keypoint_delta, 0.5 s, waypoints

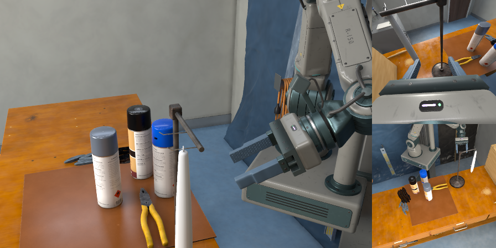R 90 372 583, -88 48 -2, -1 3 100, 72. Camera 1575, 0 45 89, 100 0 0

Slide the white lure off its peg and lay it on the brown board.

R548526427483448487474444496
